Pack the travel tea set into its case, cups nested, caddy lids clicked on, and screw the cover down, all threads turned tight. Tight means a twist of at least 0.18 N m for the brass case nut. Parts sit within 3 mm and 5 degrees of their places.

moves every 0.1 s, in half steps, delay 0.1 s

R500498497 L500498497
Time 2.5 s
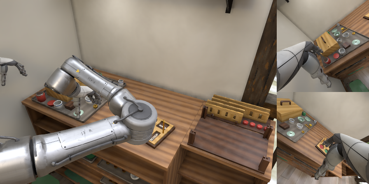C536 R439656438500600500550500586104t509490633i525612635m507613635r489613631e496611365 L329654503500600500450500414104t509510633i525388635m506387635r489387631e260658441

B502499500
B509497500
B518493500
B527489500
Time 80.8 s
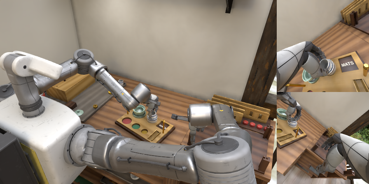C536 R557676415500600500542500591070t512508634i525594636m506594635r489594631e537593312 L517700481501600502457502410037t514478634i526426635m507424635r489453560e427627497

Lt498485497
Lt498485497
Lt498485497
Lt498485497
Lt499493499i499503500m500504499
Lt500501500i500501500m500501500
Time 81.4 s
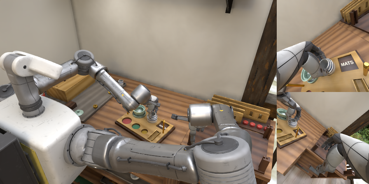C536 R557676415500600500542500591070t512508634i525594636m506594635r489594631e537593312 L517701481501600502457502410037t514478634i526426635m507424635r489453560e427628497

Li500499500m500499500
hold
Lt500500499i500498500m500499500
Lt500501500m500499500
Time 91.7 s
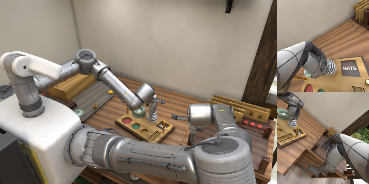C536 R557676415500600500542500591070t512508634i525594636m506594635r489594631e537593312 L516699482500600503476503403028t515474634i526430636m507429635r489453560e431626493

hold
L496498499
hold
Lt501488497i499507498m500505498
Lt500496499i500502499m500502499
Lt500501500i500499500m500499500
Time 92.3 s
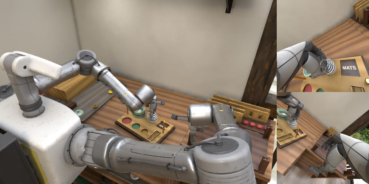C536 R557676415500600500542500591070t512508634i525594636m506594635r489594631e537593312 L516700482500600503476503403029t515474634i526430636m507429635r489453560e431627493

hold
Li500499500m500499500
Lt500501500i500499500m500499500
L497494500t500502500i500497500m500497500
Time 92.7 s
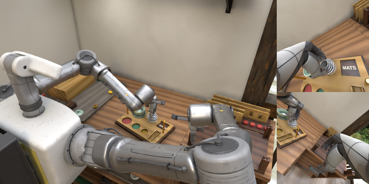C536 R557676415500600500542500591070t512508634i525594636m506594635r489594631e537593312 L516700482500600503476503403032t514476634i526428636m507427635r489453560e431627493

L497484500t499506500i500492500m500493500r500501503e504488496
L497468500t499506500i499490500m500492500r500503506e499474499
L496442499500502500500t500503500i499493500r500503507
L492420500500504500500r500502507
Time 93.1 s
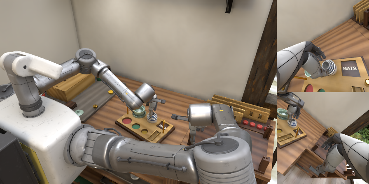C536 R557676415500600500542500591070t512508634i525594636m506594635r489594631e537593312 L516697482500600503476503403044t513481634i526421636m507421635r489455563e431624493

L475408503500512500500t500499500
L458412507500522500500r500500503
L439438511500530500500e429456543
L428470514500536500500r500500501e413472550
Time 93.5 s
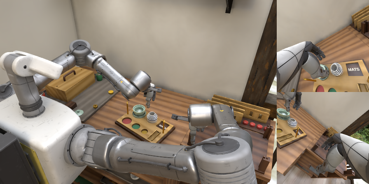C536 R557676415500600500542500591070t512508634i525594636m506594635r489594631e537593312 L512680482501600503467503406047t513481634i525418636m507418635r489457570e424613497

L424494516500538500500
L425504514499540501500
L425508514499540501500
L425508514499538501500
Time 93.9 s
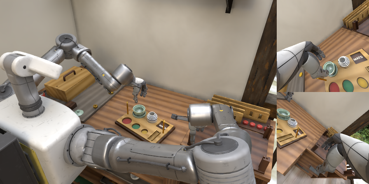C536 R557676415500600500542500591070t512508634i525594636m506594635r489594631e537593312 L497676485502600503443503418046t513481634i525418636m507418635r489457571e405610508

L425508514499538501500e400506532
L425506514500538500500e399504525
L425508514500538500500e394506521
L425508514497538500500
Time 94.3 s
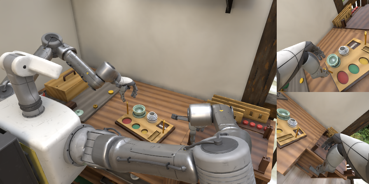C536 R557676415500600500542500591070t512508634i525594636m506594635r489594631e537593312 L482678489502600503422503437046t513481634i525418636m507418635r489457571e384612515

L425508514497538500500
L425506514500538500500
L425506514500538500500
L427508516499538501500
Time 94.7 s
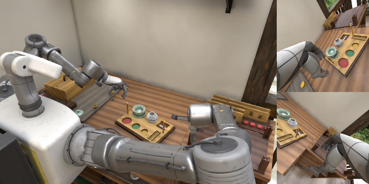C536 R557676415500600500542500591070t512508634i525594636m506594635r489594631e537593312 L467680492503600502408503461046t513481634i525418636m507418635r489457571e361613517

L427508516499538501500e412478479
L427508516499538501500
L425508514499540501500
L425508514499540501500
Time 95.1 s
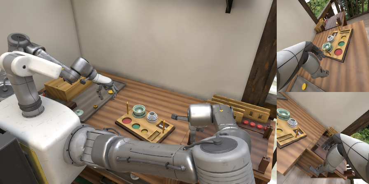C536 R557676415500600500542500591070t512508634i525594636m506594635r489594631e537593312 L452682495503600501401503488046t513481634i525418636m507418635r489457571e342610513

L425506514499538501500
L427506516499538501500
L427508516500538500500
L428508514500538500500
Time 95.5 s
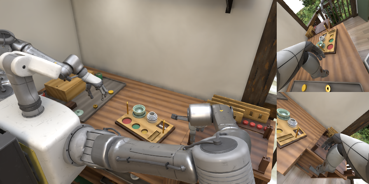C536 R557676415500600500542500591070t512508634i525594636m506594635r489594631e537593312 L437684498503600500401503517046t513481634i525418636m507418635r489457571e329602506

L427508513500538503500
L427506513499540504500
L427506513499540504500
L427510513499540501500e474514489
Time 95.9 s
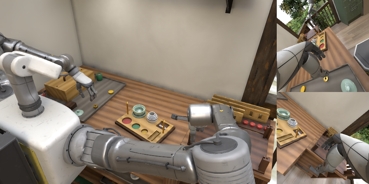C536 R557676415500600500542500591070t512508634i525594636m506594635r489594631e537593312 L422686502503600500410503543046t513481634i525418636m507418635r489457571e319603501

L430524510499538501500
L435544510497536503500
L455566507499526504500
L476578505
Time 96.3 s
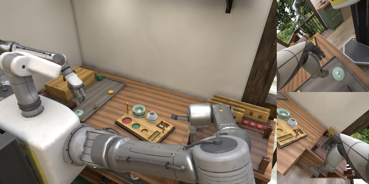C536 R557676415500600500542500591070t512508634i525594636m506594635r489594631e537593312 L408691504504600499424504565046t513481634i525418636m507418635r489457571e313607499

L492566500500504503500
L497542497e519516515
L497518497e510502507
hold
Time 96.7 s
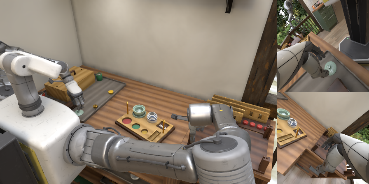C536 R557676415500600500542500591070t512508634i525594636m506594635r489594631e537593312 L405704505502600498428503570046t513481634i525418636m507418635r489457571e316612502

L499498499
hold
hold
hold
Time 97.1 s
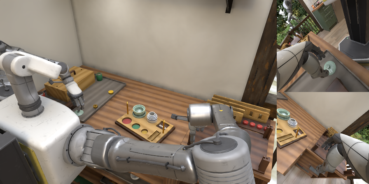C536 R557676415500600500542500591070t512508634i525594636m506594635r489594631e537593312 L404705505502600498428503570046t513481634i525418636m507418635r489457571e316612502

L500498497
hold
hold
L499500499
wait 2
L497508497t501496500i500505500m500503500
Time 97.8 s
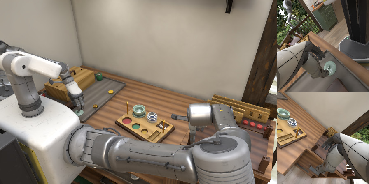C536 R557676415500600500542500591070t512508634i525594636m506594635r489594631e537593312 L405705505502600498428502570046t513481634i525418636m507418635r489457571e316612503

L497516497t501494500i500506500m500505500
L497522497i500506500m500505500
L499526499t500498500m500501500
L499526499t500494499i500505499m500503499r500500499
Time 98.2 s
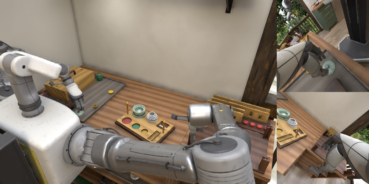C536 R557676415500600500542500591070t512508634i525594636m506594635r489594631e537593312 L405708504502600498428503570037t514476634i525423636m507423635r489457571e317614503

L499520499t500500499i500501500m501500500r500500501
L499510499t500499500m500502500
Li500498500r500500501
hold
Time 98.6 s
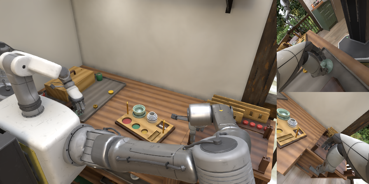C536 R557676415500600500542500591070t512508634i525594636m506594635r489594631e537593312 L404712504502600498428503570033t515474634i525426636m507424635r489457572e318616504

hold
Lt500499500i500502500m500501500
Lt501495500i500505500m500504500
Lm500504500
Lt501495500i500505500m500504500
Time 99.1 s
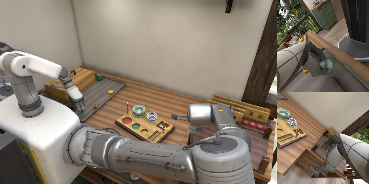C536 R557676415500600500542500591070t512508634i525594636m506594635r489594631e537593312 L405712504502600498428502570027t515471634i525428635m507427635r489457572e318616504

Lt501496500i500505500m500504500
Li500505500m500504500
Lt501496500i500505500m500504500
Lt501496500i500505500m500504500
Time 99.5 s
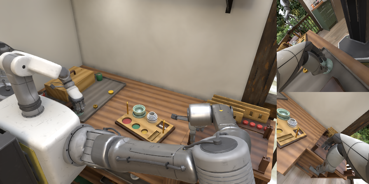C536 R557676415500600500542500591070t512508634i525594636m506594635r489594631e537593312 L404712504502600498428502570017t516466634i525434636m507432635r489457572e318616504

Lt501496500i500505500m500504500
Lt501496500i500506500m500505500
Lt500499500i500502500m500501500
Lt500494498i499503499m500502499r500500499
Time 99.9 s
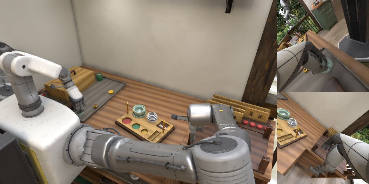C536 R557676415500600500542500591070t512508634i525594636m506594635r489594631e537593312 L405712504502600498428502570010t516464635i526439636m507436636r489457572e318616504

Lt501488496i499504497m500504497r500500497
Lt501485495i499506497m500506497
L499498499t501491497i499504498m500504498r500500497
L499486499t500492498r500500497
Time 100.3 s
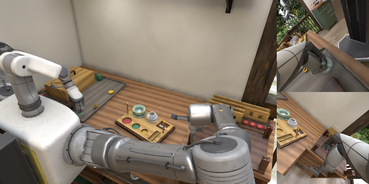C536 R557676415500600500542500591070t512508634i525594636m506594635r489594631e537593312 L404712505502600498428502570008t517462634i526439635m507436635r489457569e318616504

L499472499t500492498r500500497
L503448497t500492498r500500497
L511430497500498500500t500491497r500500497e494468489
L535420495500494500500e511464497
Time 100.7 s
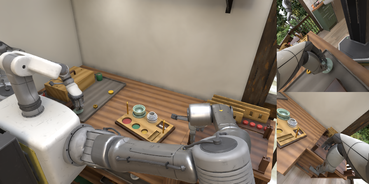C536 R557676415500600500542500591070t512508634i525594636m506594635r489594631e537593312 L405705504502600498428502569009t516462634i525439635m507436635r489456565e316614503

L561426492500492500500t500491497i499505499m500505498r500499497e531470511
L585442490500488500500t501490497i499506498e550478523
L599460489499484499500t501488496m499506497r500499498e567482531
L604470486499484499500t501487496r500499498e577482532
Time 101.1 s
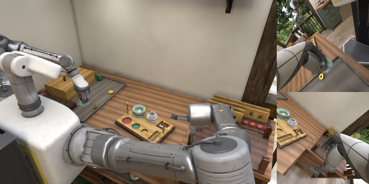C536 R557676415500600500542500591070t512508634i525594636m506594635r489594631e537593312 L419691503502600499423502564009t516462634i526439635m507436635r489456562e322607504

L604472486500484500500t501487496e583480529
L604472486501484499500t501488496i499506498m500506498r500498499e587478525
L604470486500482497500t501488496e590474519
L604470486500482497500t500488496e592472513
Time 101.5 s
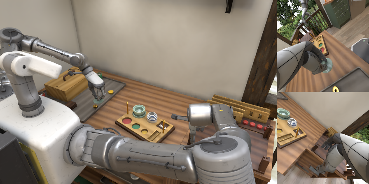C536 R557676415500600500542500591070t512508634i525594636m506594635r489594631e537593312 L441685500501600498416502555008t517462634i526439635m506436635r489454560e339602510

L604472486500484497500t500488496e595470508
L606472488501484499500t500488496m500507497
L603472488501482499500t500488496
L603472488501482499500t500488496e599468489
